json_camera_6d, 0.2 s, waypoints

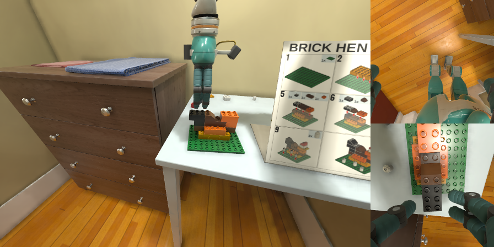R 43 -69 353, 1 86 52, -7 51 -85, 40, tips 0 -29 145, 12 28 147, -12 28 147. L -265 -105 -84, 0 85 53, 70 -38 61, 126, tips 0 75 145, 12 -74 147, -12 -74 147. Base. Head -46 32. Camera 255, 0 -85 -53
{"right": {"position": [0.043, -0.069, 0.353], "rotation": [0.997, 0.032, -0.064, -0.071, 0.515, -0.854], "gripper": 0.040, "thumb": [0.000, -0.029, 0.145], "index": [0.012, 0.028, 0.147], "middle": [-0.012, 0.028, 0.147]}, "left": {"position": [-0.265, -0.105, -0.084], "rotation": [-0.717, -0.371, 0.590, 0.697, -0.379, 0.609], "gripper": 0.126, "thumb": [0.000, 0.075, 0.145], "index": [0.012, -0.074, 0.147], "middle": [-0.012, -0.074, 0.147]}, "base": [0.000, 0.000, 0.000], "head": [-0.799, 0.561]}

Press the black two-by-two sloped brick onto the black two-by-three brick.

{"right": {"position": [0.044, -0.069, 0.353], "rotation": [0.997, 0.032, -0.064, -0.071, 0.514, -0.855], "gripper": 0.040, "thumb": [0.000, -0.029, 0.146], "index": [0.012, 0.028, 0.147], "middle": [-0.012, 0.028, 0.147]}, "left": {"position": [-0.265, -0.105, -0.084], "rotation": [-0.717, -0.371, 0.590, 0.697, -0.379, 0.609], "gripper": 0.126, "thumb": [0.000, 0.075, 0.145], "index": [0.012, -0.074, 0.147], "middle": [-0.012, -0.074, 0.147]}, "base": [0.001, -0.003, -0.002], "head": [-0.797, 0.561]}
